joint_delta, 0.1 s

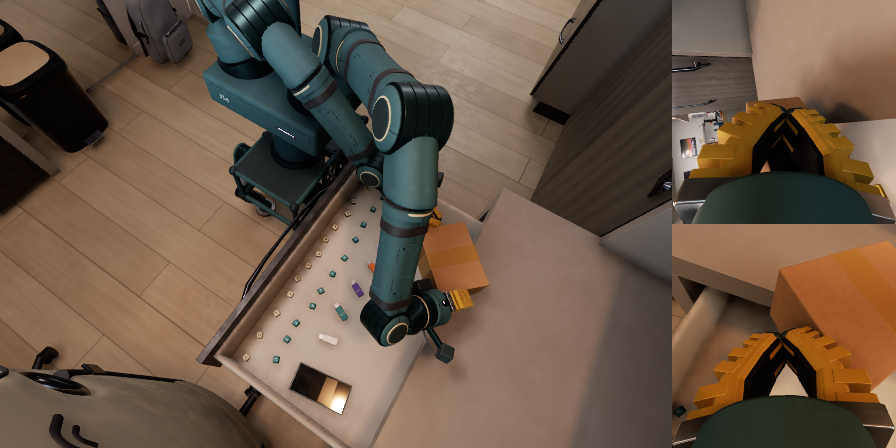R joints -61 81 16 78 142 11 -21, 215 543 263, -8 83 -55, 89 31 34, 0. L joints 39 47 -3 82 102 -85 52, 355 666 275, -70 59 -41, 29 -29 -91, 0. Torso joints 14. Camera 639 516 974, -37 -20 -90, -54 84 4

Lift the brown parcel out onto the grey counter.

R503534530430475459506501 L515514495457497508467500
